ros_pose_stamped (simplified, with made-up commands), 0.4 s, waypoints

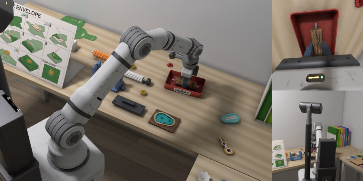R 717 -20 26, 6 4 -100, 87 49 7, 29. Base. Camera -347 -748 1205, 50 50 -70, 74 -67 6
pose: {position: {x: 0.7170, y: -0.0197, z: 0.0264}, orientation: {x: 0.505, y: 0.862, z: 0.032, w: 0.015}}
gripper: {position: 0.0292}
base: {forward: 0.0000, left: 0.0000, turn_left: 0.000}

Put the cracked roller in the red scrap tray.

pose: {position: {x: 0.7170, y: -0.0197, z: 0.0244}, orientation: {x: 0.505, y: 0.862, z: 0.032, w: 0.015}}
gripper: {position: 0.0412}
base: {forward: 0.0008, left: 0.0000, turn_left: 0.001}
